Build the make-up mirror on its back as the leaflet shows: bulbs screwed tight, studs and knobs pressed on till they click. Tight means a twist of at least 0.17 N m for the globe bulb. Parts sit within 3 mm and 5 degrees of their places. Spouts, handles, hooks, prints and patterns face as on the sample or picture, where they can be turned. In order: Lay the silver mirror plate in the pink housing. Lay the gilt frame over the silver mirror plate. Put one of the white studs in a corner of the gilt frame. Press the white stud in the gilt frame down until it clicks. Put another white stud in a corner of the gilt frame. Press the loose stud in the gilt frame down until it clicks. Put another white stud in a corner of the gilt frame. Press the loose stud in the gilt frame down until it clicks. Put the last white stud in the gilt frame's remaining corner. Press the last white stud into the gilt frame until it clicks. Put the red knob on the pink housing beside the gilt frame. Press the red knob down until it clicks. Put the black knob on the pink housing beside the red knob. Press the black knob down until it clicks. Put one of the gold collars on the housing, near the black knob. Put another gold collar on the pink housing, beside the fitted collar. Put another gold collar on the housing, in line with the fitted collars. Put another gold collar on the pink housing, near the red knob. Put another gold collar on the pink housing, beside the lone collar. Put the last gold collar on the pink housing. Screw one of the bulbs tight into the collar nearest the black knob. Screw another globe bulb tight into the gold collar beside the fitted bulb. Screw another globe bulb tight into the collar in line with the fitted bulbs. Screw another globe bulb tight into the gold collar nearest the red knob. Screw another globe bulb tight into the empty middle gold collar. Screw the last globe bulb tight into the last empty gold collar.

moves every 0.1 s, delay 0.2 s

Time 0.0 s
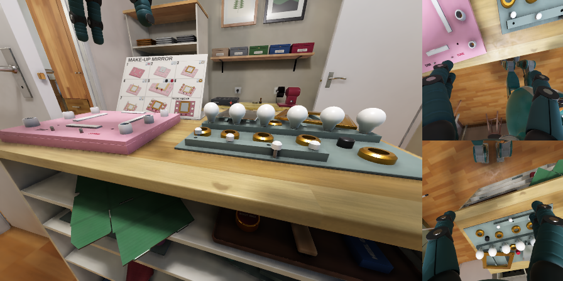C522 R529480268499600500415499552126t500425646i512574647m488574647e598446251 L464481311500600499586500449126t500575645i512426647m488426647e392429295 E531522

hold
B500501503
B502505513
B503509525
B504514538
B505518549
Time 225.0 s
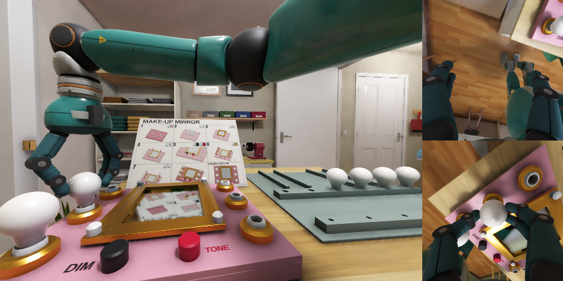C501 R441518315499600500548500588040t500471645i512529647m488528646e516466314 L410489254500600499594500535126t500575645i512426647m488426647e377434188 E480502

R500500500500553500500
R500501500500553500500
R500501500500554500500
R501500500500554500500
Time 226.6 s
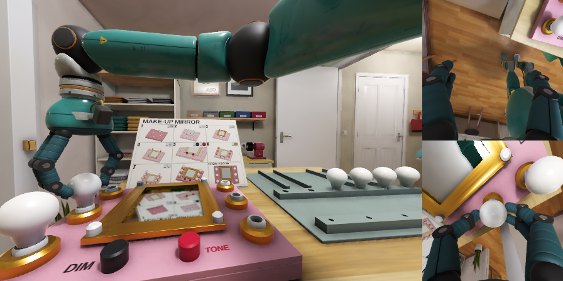C501 R441518316499600500445500416040t500471645i512528646m488528646e516464314 L410489254500600499594500535126t500575645i512426647m488426647e377434188 E480502

R500500499500526500500
R499500501500514500500
hold
Ri500492498m500487497
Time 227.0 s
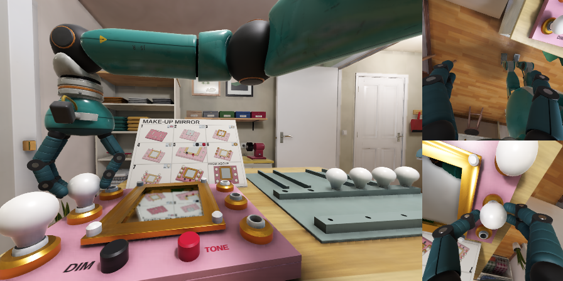C501 R442518315500600500412500453040t500471645i512526646m488529646e516463314 L410488254500600499594500535126t500575645i512426647m488426647e377434188 E480502

hold
Rt500512497i500494499m500490498
Rt500504499i500498499m500497499
R499499503t500499500i500501500m500501500
R499498503t500498500i500502500m500502500
R499496502t500497500i500503500m500503500
R500490501t500496500i500503500m500504500
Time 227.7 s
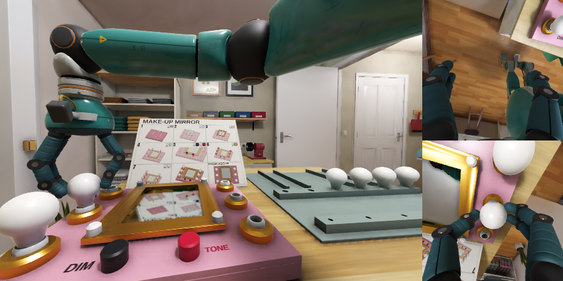C501 R441518315500600500411500455043t500470646i512528646m488531646e516463314 L410489254500600499594500535126t500575645i512426647m488426647e377434188 E480502

R501484501t500496500i500506500
R508477502500497500500i500505500m500502500
R517473504500493500500t500497500i500504500m500502500
R530475508500488500500
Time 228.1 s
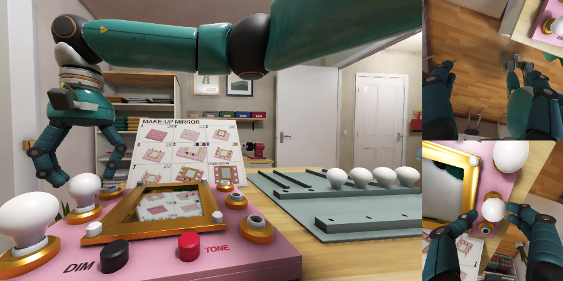C501 R442513316500600500411500455051t500466646i512532646m488534646e516461314 L410489254500600499594500535126t500575645i512426647m488426647e377434188 E480502

R541480511500485500500
R546489513500483500500
R547495513500482500500
R547499513499482499500
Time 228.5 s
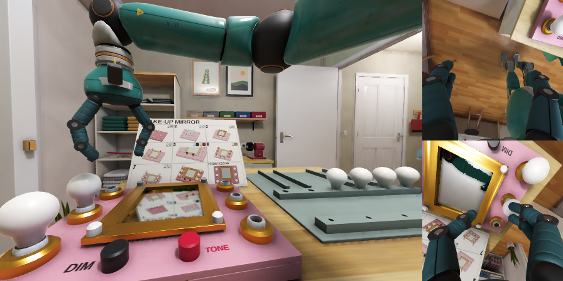C501 R456503319499600501421499439055t500463646i512535646m488535646e528456318 L410489254501600499594500535126t500575645i512426647m488426647e377434188 E480502

R547500512499482499500
R547500512500482499500
R548500513500482500500
R548500513500482500500
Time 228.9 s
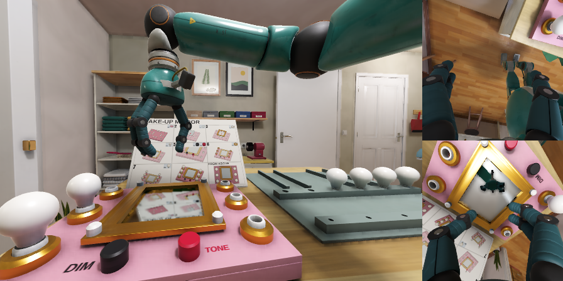C501 R477503325499600500440500420055t500463646i512535646m488536646e549457323 L410489254501600499594500535126t500575645i512426647m488426647e377434188 E480502

R547500512500482499500
R546500512500482499500
R547500512500482499500
R547500513500482500500
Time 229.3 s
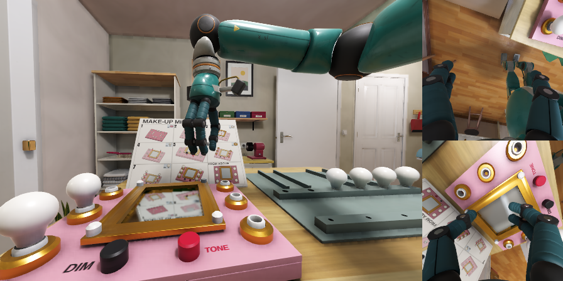C501 R498502331499600501465500406055t500463646i512535646m488536646e569458322 L410489254501600499594500535126t500575645i512426647m488426647e377434188 E480502

R547500513499482500500
R547500513500482499500
R547500512500482499500
R547500512500482500500
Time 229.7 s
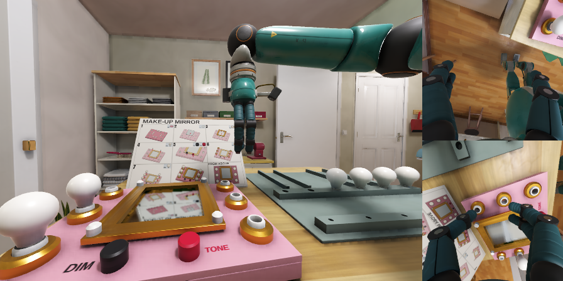C501 R519502336499600500491500400055t500463646i512535646m488536646e588459317 L410489254500600499594500535126t500575645i512426647m488426647e377434188 E480502

R547500513500482500500
R547500513500482499500
R547500513500482499500
R547501512500482500500
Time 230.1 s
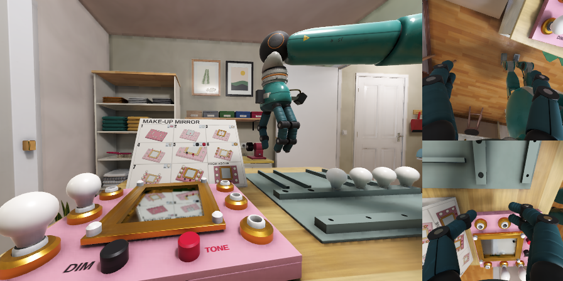C501 R540502342499600501518501402055t500463646i512535646m488536646e603458308 L410489254500600499594500535126t500575645i512426647m488426647e377434188 E480502

R547501512500482500500
R547503513500482500500
R547505513500482499500
R546508513500481499500
